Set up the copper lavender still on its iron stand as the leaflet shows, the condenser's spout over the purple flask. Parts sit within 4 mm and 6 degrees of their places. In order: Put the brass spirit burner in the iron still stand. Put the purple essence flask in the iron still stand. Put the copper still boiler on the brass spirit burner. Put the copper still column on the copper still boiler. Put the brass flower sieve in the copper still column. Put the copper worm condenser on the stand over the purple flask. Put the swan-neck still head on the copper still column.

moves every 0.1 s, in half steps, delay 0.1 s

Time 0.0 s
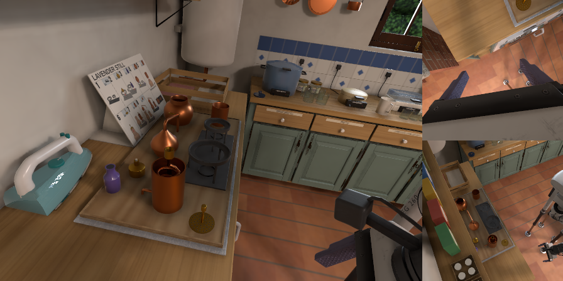C531 R542576286473593526541487590110e634558239

hold
B500499500
B500497501
B499494502
B499491504
B499488505
B499485506
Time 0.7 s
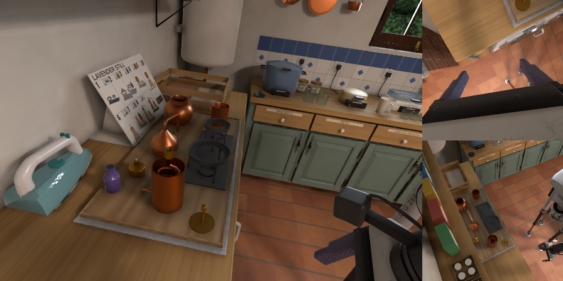C531 R542576287473593526541487590110e635558241

B499482506
B498479507
B498476508
B498473510
B498471511
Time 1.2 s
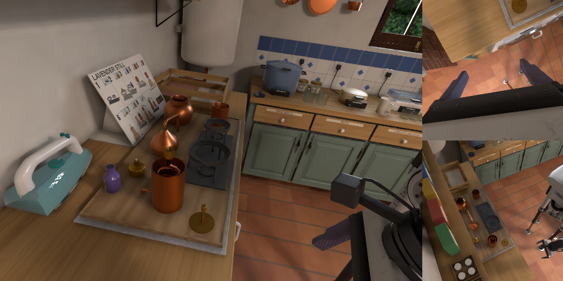C531 R544576293472593525539487591110e637558249

B498468512
B498466512
B497464513
B497462514
B497460515
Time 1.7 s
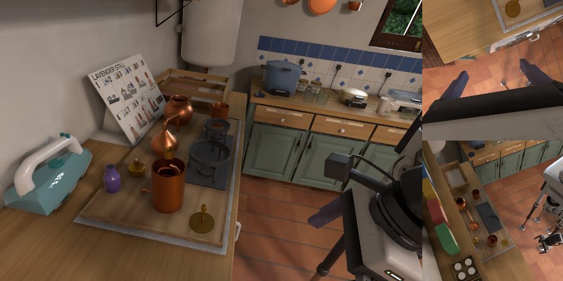C531 R546576303471593524535487593110e642558263

B497458516
B497456516
B497455516
B497454517
B497453517
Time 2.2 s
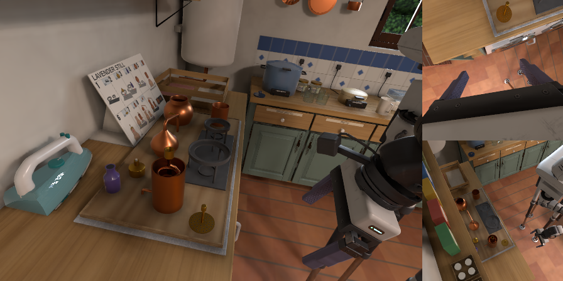C531 R549576317470593522530487595110e647558282

B497452518
B497451518
B496450518
B496450518
B496451518
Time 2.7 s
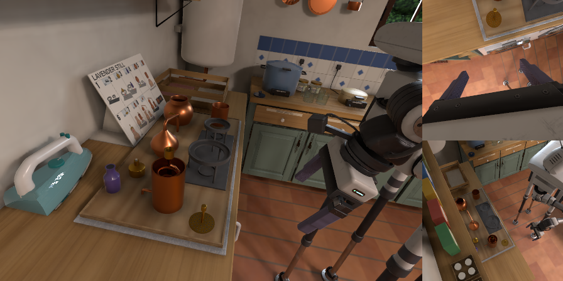C531 R552576332469593520524487596110e651558304

B497451518
B497451518
B497451518
B497452518
B497453517
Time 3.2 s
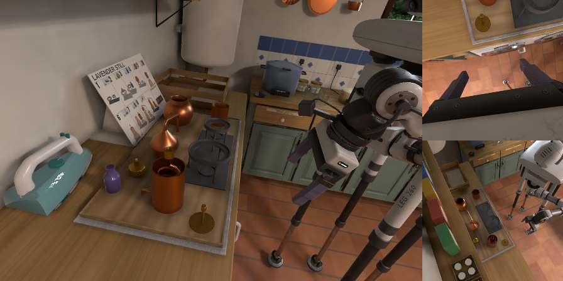C531 R553576348468593518517487598110e654558326

B497454517
B497455516
B497457516
B497459515
B497461514
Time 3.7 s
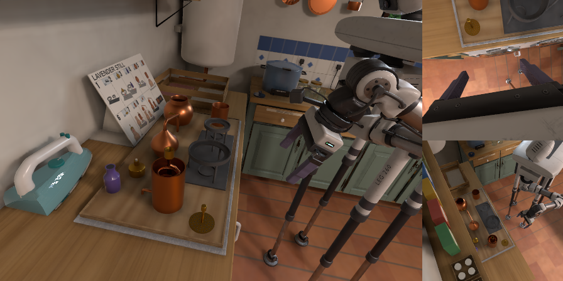C531 R554576363467593516512487598110e656558347

B497462514
B497464513
B497466512
B498469511
B498472511
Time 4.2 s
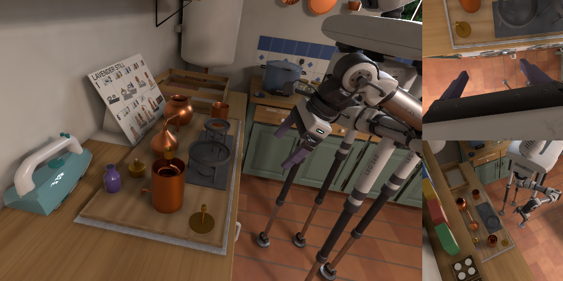C531 R553576374466593515507487599110e656558364

B498475510
B498477508
B499480507
B499483506
B499486505
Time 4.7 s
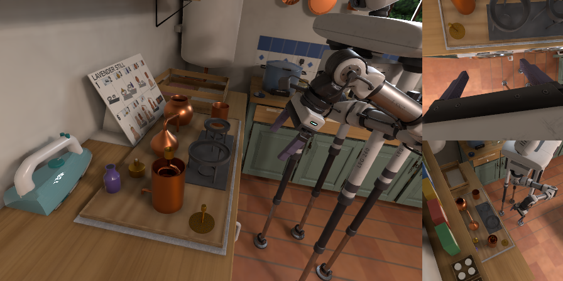C531 R553576383465593514504487599110e656558375

B499488504
B499491503
hold
hold
hold
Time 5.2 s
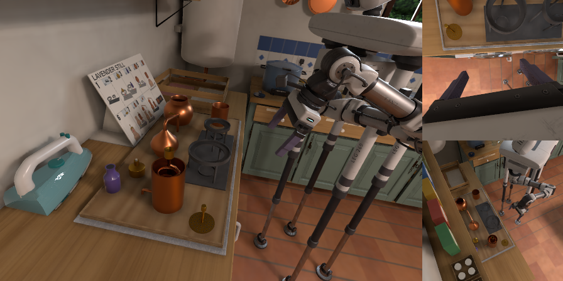C531 R552576387465593513503487599110e655558380

R482504508500498500460
R460510519498494500460
R431518532496490500460
R413524538494486500500
R399528540494484500500
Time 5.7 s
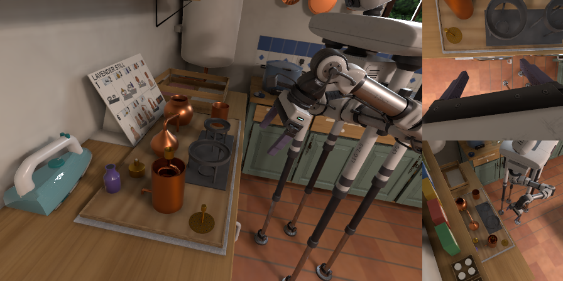C531 R547577389465593512500488599110e650556378

R393530538494484502460
R389532533496486502460
R389532529496486502468
R389536525494486502500
R387536521494486502500
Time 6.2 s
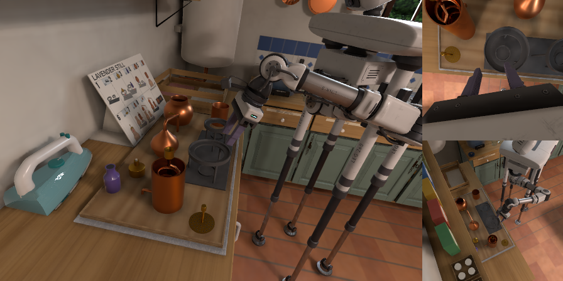C531 R519586399465593502486492599041e625548374

R386538515496488502500
R386538509496488502500
R388540503496488502500
R388540501494490502500
R388542499496490502500
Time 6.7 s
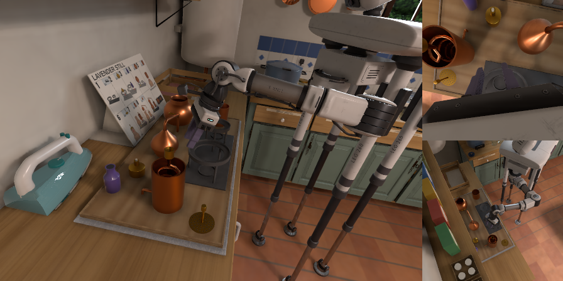C531 R491595403464593495475496597038e597547376

R388542499496490502500
R394542498496490502500
R402538498496490502500
R424528496
R448518497498496500500
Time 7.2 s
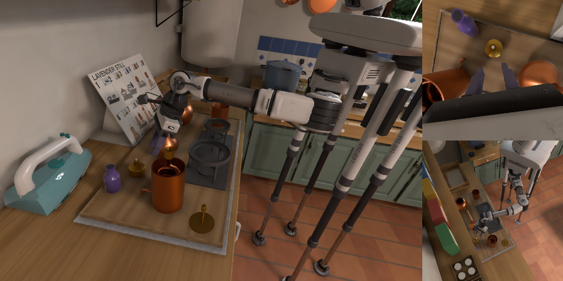C531 R466605403465593490468499595038e572552385

R476510497
R492504500
hold
hold
hold
R494514496
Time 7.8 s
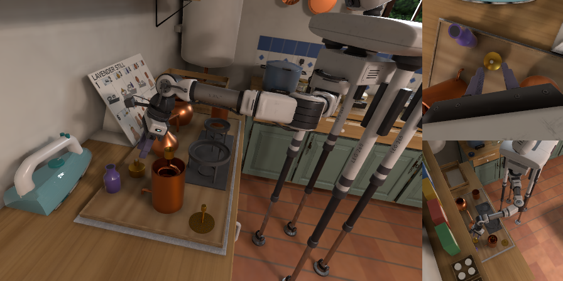C531 R457608403465593488466500594038e566554389

R488528494
R484540494
R484538496
R488534496
R490526496
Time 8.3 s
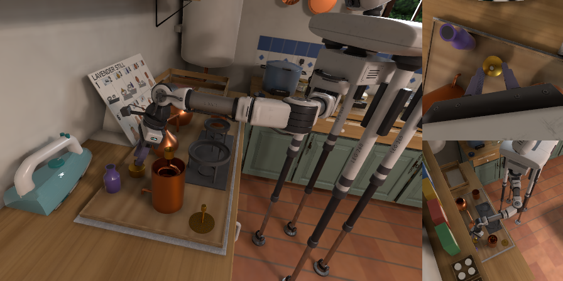C531 R454615401465593488466500594038e564557390

hold
hold
R500500500
hold
hold
R500500500500500500462
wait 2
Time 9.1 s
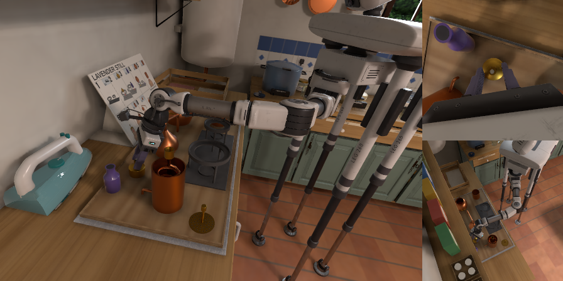C531 R453618401465593488466500594038e563559390

hold
hold
hold
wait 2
R500490500
R500472500
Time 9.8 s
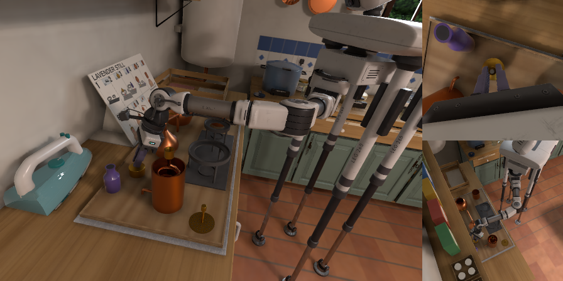C531 R453618401465593488466500594015e563559390

R504442500
R514416502
R536406507
R562414509
R586432512
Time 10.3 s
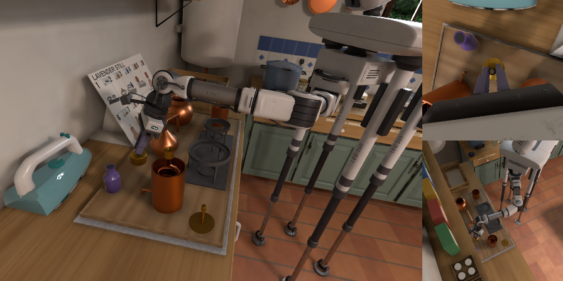C531 R456603402465593488466500594015e566552390

R600452516e583468462
R608466519
R612472519
R612472519
R614472519
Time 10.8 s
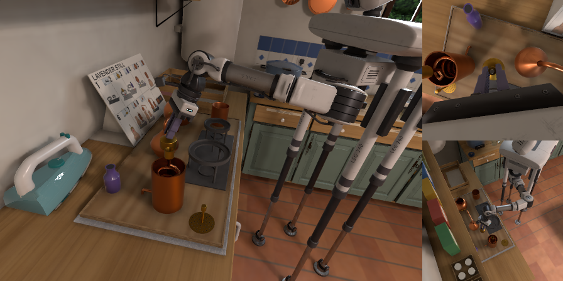C531 R478591405464593487466500594015e586543381

R610482517
R604496516
R586524514
R562558511
R536586507
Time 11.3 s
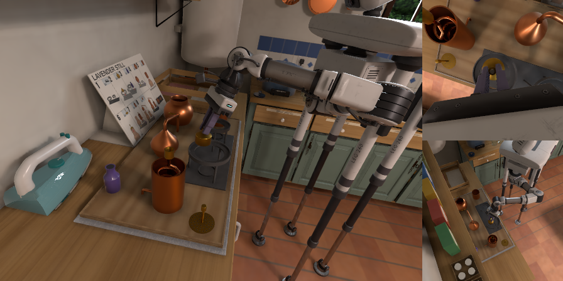C531 R506588409465593487466500594015e608539377

R516598502
R506586500
R502564500
R500536500
hold
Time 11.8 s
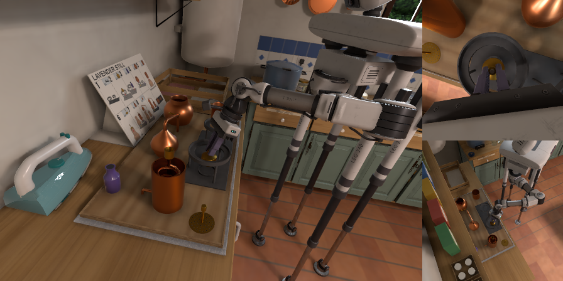C531 R511608410465593487466500594015e611548374

R500502500
hold
hold
R500508498
R500518496500500502500
R500524498
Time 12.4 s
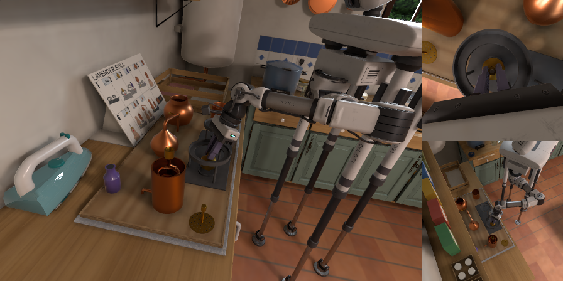C531 R511611410465593487466500594015e611549374

R500520498
R500518500
R500516500
hold
hold
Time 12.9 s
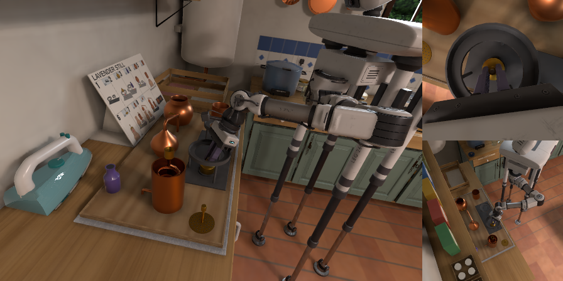C531 R511616410464592487466500594015e611552373

R500504500500500500525
hold
hold
hold
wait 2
R502496500
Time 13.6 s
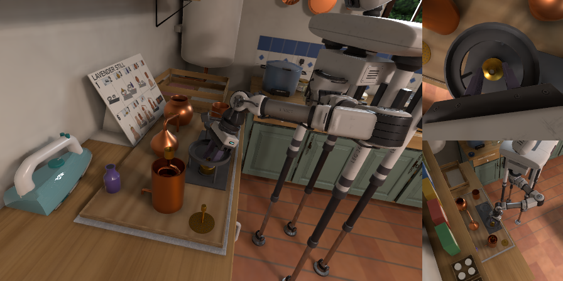C531 R511616410464592487466500594040e611552373

R504482500
R500462500
R480444492
R456432481500504502500
R437424471500506504500
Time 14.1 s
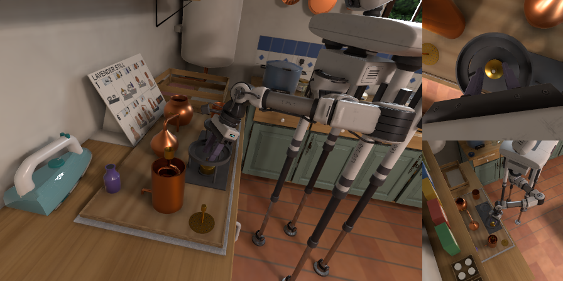C531 R509608409464592487466500594040e611549374

R427422466498506504500
R423420464498504504500
R419422464498504506500
R415434460498506506500
R407448458498508506500
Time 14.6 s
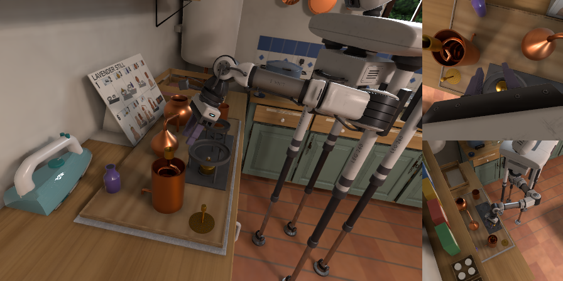C531 R490589400460591488471499596040e600543377

R401474456498508506500
R397500456498508508500
R401530456498508508500
R409552458496508508500
R421566462496508508500
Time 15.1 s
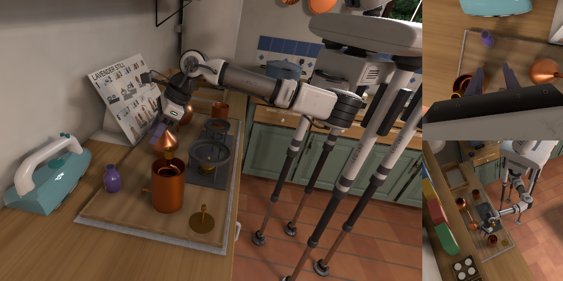C531 R466587389455589491478499597040e583546381

R433568468496506506500
R451554477498504506500
R466538485
R484518492
R494508498
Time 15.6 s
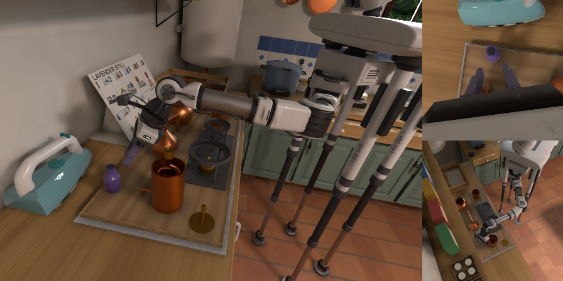C531 R452600383451587491482500598040e572556385

hold
R500500500500502500500
hold
R500500500500500500500
R496508500500500500526
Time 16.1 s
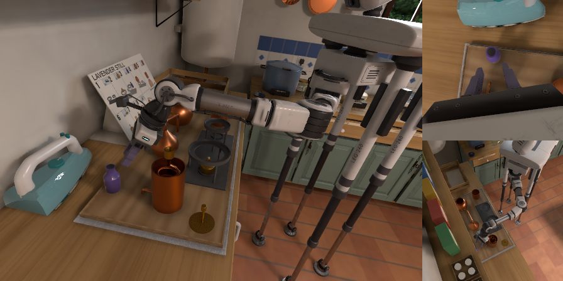C531 R452600383451587492483500598040e571557385

R490518500
R484530498
R480536498
R478538497
R478538497
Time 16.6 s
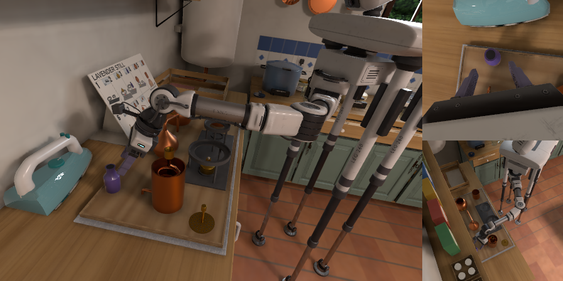C531 R448607383451587492483500598066e568560386

R478538497
R478540497
R476544495
R474548497
R476544495
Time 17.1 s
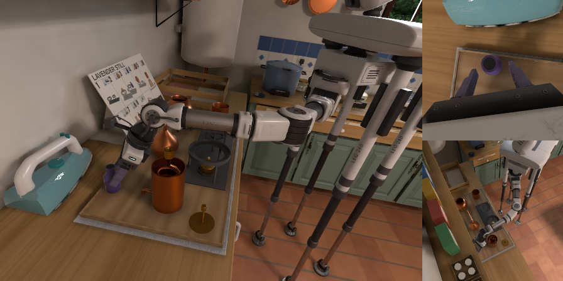C531 R443617382451587492483499598066e563565390

R480532498
R488520498
hold
R498502498
R500500500
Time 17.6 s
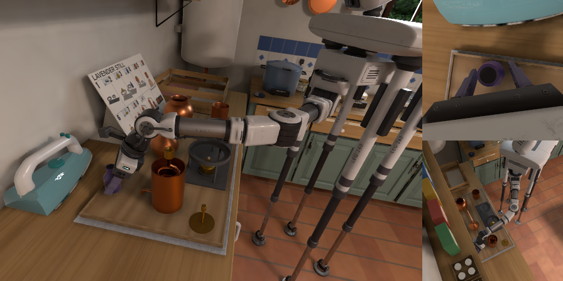C531 R439623381451587492483500598066e558570393

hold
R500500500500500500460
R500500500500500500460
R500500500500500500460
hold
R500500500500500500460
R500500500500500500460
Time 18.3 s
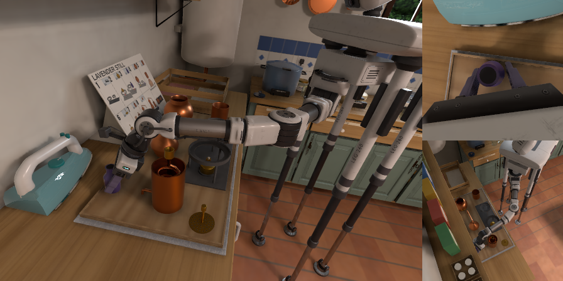C531 R439623381451587492483500598046e558570393

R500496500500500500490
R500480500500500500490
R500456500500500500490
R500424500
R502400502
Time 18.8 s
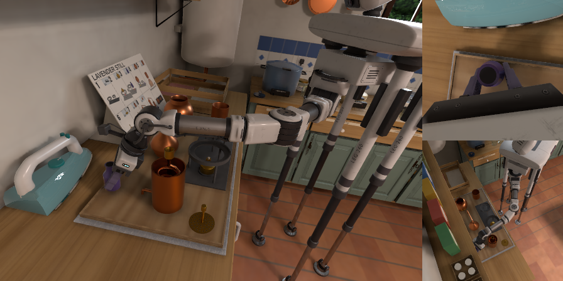C531 R439619381451587492483500598043e558568393

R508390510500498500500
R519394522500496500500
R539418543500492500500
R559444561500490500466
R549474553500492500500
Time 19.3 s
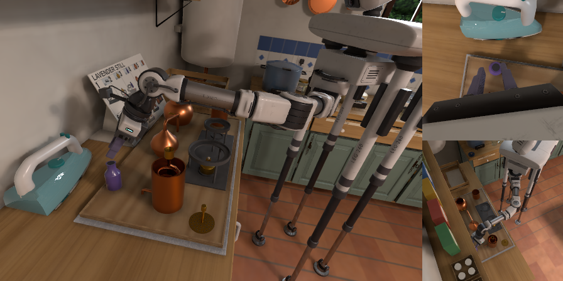C531 R442596384451587491481500598033e562554392

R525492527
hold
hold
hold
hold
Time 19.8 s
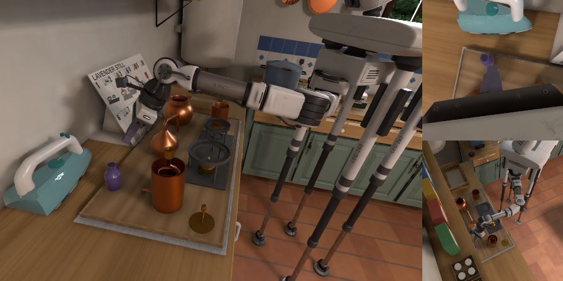C531 R449591392451586488476500597000e568550389

R500500500500500500540
R500500500500500500540
R500500500500500500540
R500500500500500500540
R500500500500500500540
R500500500500500500540
R500500500500500500540
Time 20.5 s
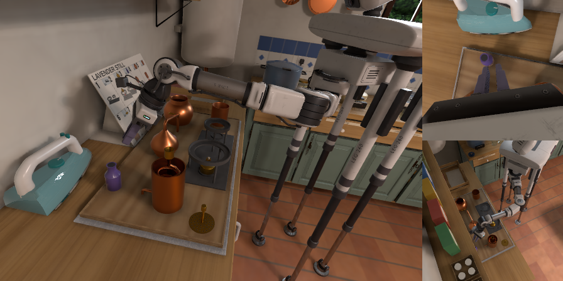C531 R450591392451587488476500597015e568550389

R500500500500500500530
hold
hold
R500508496
R498524490500502500500
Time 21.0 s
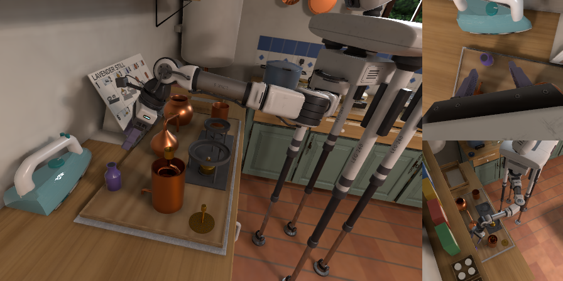C531 R449591392451587488476500597066e568550389

R494546480500504500500
R489566474500508500500
R483574472500508500500
R481570476
R480562482500504500500
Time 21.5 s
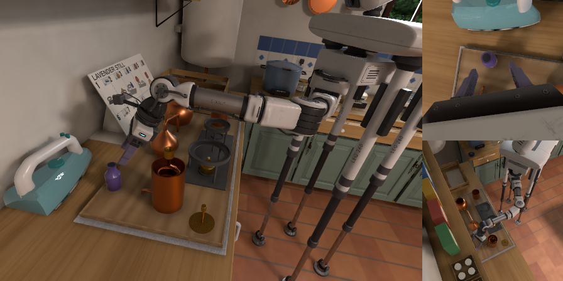C531 R447603388451587490481500598066e567558388

R480556486
R478552489
R476548491
R478544493
R480536496
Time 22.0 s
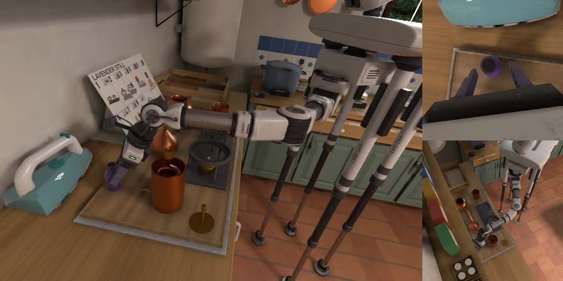C531 R443616384451587492482500598066e561566391

R486524498
R494512500
hold
hold
R500500500498500500460
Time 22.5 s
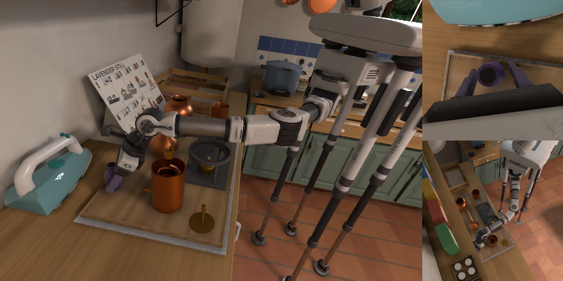C531 R439623384451587492482500598066e558569393

R500500500498500500460
R500500500500500500460
R500498500500500500460
R500500500500500500460
R500500500500500500490
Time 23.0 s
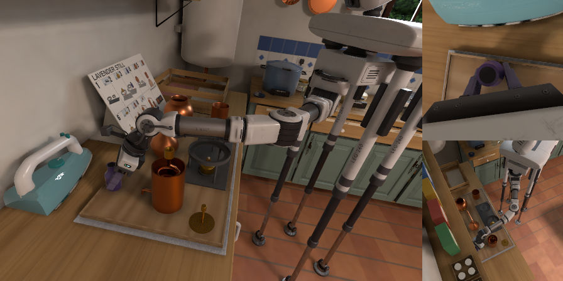C531 R439623384451587491482500598043e559569393

R500496500500500500490
R500478500500500500490
R500456500
R500424500
R502404502
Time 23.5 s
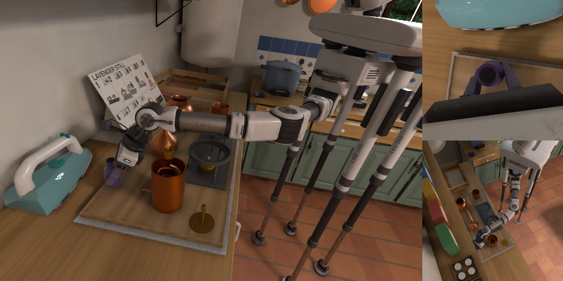C531 R439619384451587491482500598043e559567393

R508390510
R520396520500498500500
R539416541502494500500
R559442561502490500500
R572470576500488500500
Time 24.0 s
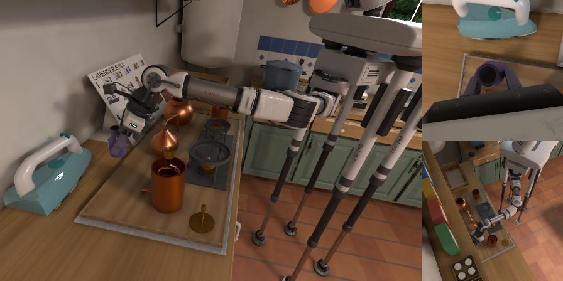C531 R445594389451587490480500598043e562554392

R578488582500488500500
R580500586502486498500
R580500586502486498500
R580500588502486498500
R582498586500488498500
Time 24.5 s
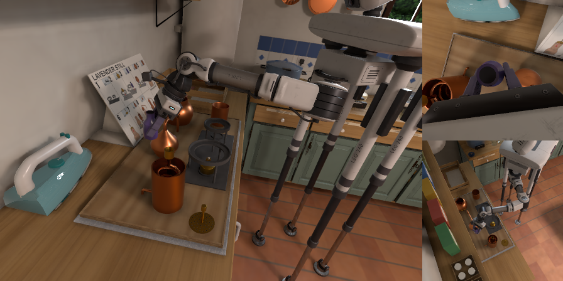C531 R464591410452586484468500595043e576544386

R582498588500488498500e524476497
R582500588502486500500e510502494
R580500586502486500500e502508496
R580500586502486498500e496496504
R580498588500486498500e484506506
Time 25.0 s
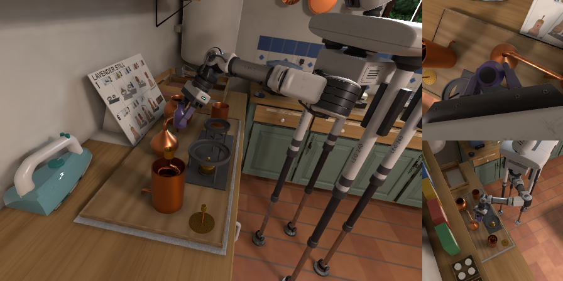C531 R485590431454586479458500591043e581540384

R582498590500486498500e476506509
R580498588502486500500
R580498588502486498500
R582498588500486498500
R582498588500488498500
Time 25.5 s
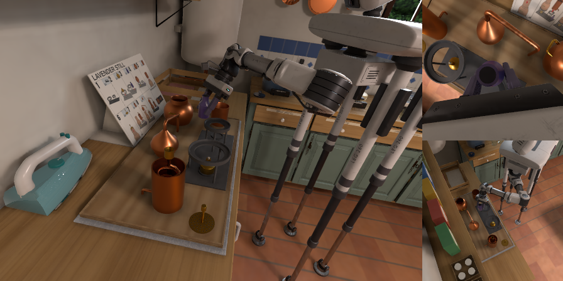C531 R505589452457586473447500585043e576538388

R582498588500488500500
R580502586502486500500
R570514578502486498500
R553534561502488498500e445496551
R525564533e441546527
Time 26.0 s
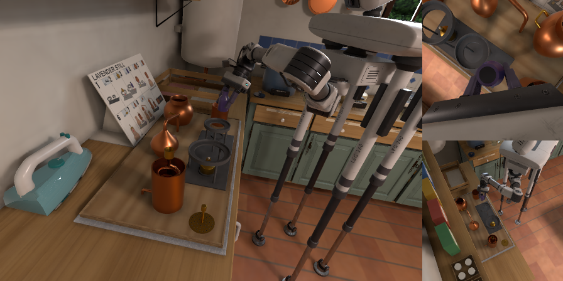C531 R524591472460586469438500578043e565529400

R500586508500496498500e450568507
R482596488e470564493
R474592479
R478572481
R484548488
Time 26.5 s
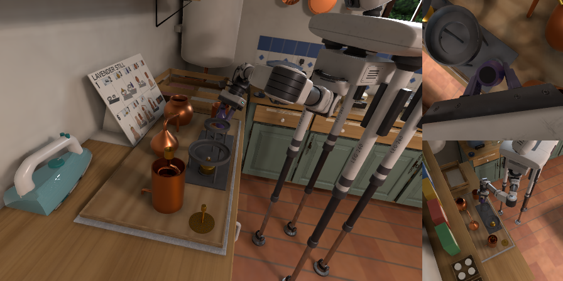C531 R523612472462587467435501576043e555541403

R492522494
hold
hold
hold
hold
R500508496498500500500
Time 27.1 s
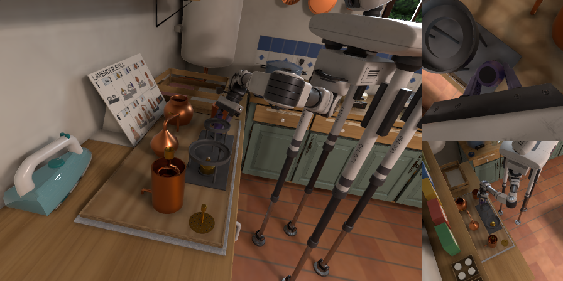C531 R521616471462587468436500577043e555545402

R500514492
R500518492498500502500
R500518496
R500518500
R500516502
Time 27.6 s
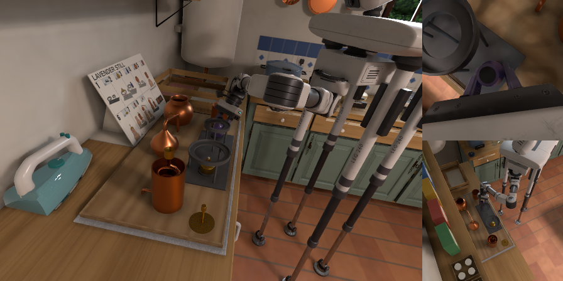C531 R521620469461586467436501577043e554546402

R500510500
hold
hold
R500504500500500498519
hold
hold
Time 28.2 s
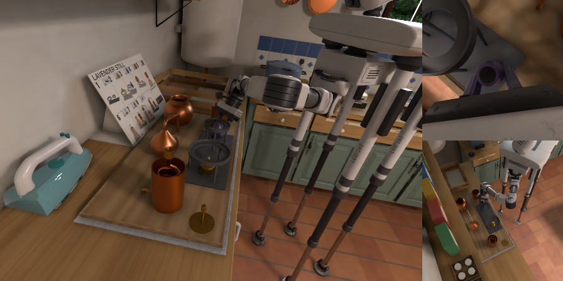C531 R521621469461586467436501577043e554547402

hold
hold
hold
R504490502
R512474508
